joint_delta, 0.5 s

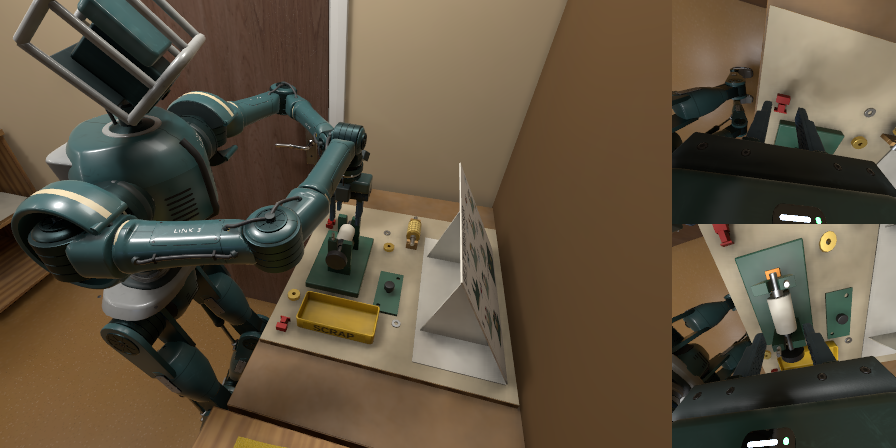R joints 92 -7 -82 72 -91 98 -5, 428 118 185, 0 0 -100, 100 -10 0, 53. L joints 80 72 -87 124 -96 86 -44, 365 297 89, 0 1 -100, 100 -10 0, 34. Torso joints 443. Base. Camera 512 -564 715, -12 77 -63, 99 17 2

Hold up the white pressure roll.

R448508456513463449502500 L500500500500500500500500
